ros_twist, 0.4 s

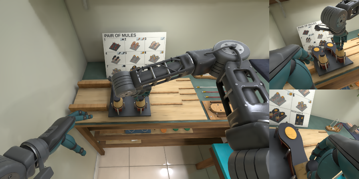R 448 -344 1019, 2 -3 -100, -5 -100 3, 26, tips 14 27 124, 24 67 125, 6 68 126, -10 43 56. L 438 -51 1107, -14 -39 -91, -70 69 -18, 96, tips 15 12 123, 21 -106 124, 4 -106 125, -13 -107 122. Head -46 50. Camera 213 -56 1523, 44 -46 -77, -72 -69 0

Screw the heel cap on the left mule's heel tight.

right_twist: {linear: {x: -0.001, y: 0.000, z: 0.001}, angular: {x: 0.01, y: 0.00, z: -0.01}}
right_gripper: {position: 0.011}
right_thumb: {thumb_x: 0.001, thumb_y: -0.009, thumb_z: 0.002}
right_index: {index_x: 0.000, index_y: 0.002, index_z: 0.000}
right_middle: {middle_x: 0.000, middle_y: 0.000, middle_z: 0.000}
right_ring: {ring_x: 0.000, ring_y: 0.004, ring_z: -0.002}
left_twist: {linear: {x: 0.000, y: 0.000, z: 0.000}, angular: {x: 0.00, y: 0.00, z: 0.00}}
left_gripper: {position: 0.096}
left_thumb: {thumb_x: 0.000, thumb_y: 0.000, thumb_z: 0.000}
left_index: {index_x: 0.000, index_y: 0.000, index_z: 0.000}
left_middle: {middle_x: 0.000, middle_y: 0.000, middle_z: 0.000}
left_ring: {ring_x: 0.000, ring_y: 0.000, ring_z: 0.000}
head: {pan: 0.00, tilt: 0.00}
